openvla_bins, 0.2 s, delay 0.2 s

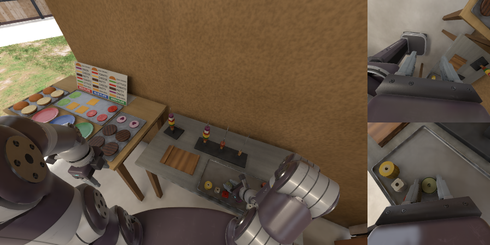R 266 365 863, -34 4 94, 86 -38 33, 38. L -308 192 539, 0 68 73, 10 -73 68, 60. Base. Camera 908, 0 -68 -73

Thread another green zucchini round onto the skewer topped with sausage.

128 127 128 128 128 128 96 128 128 128 128 128 128 163 128 128 128
